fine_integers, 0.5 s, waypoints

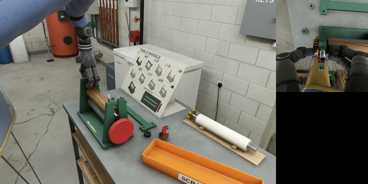R 503 182 163, 0 0 -100, 28 -96 0, 38, tips 0 -31 159, 15 29 160, -15 29 161. Camera 447 -744 581, 29 84 -45, 95 -31 2
50266,18236,16324,-31073,-4428,38,3809,0,-3136,15864,1517,2922,16038,-1517,2922,16057

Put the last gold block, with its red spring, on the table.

50312,18211,16305,-31067,-4438,77,2668,0,-2536,15864,1517,2422,16038,-1517,2422,16057
